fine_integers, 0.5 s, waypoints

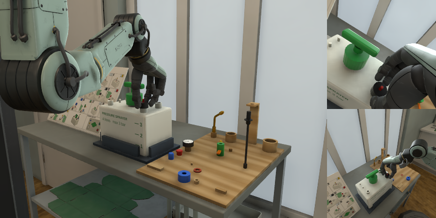R 169 429 185, -15 8 -99, 52 85 -1, 33, tips 19 30 148, 31 82 150, 8 83 150, -13 49 79. Base. Camera 301 -458 385, -7 97 -24, 100 7 -1
16915,42871,18513,-8074,-28633,-569,3319,1946,2997,14847,3116,8188,15005,823,8263,14995,-1344,4870,7886,0,0,0

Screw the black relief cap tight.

16900,43070,18513,-276,-29659,135,3387,1938,3037,14841,3114,8194,15003,820,8269,14991,-1396,4878,7811,1,-1,4
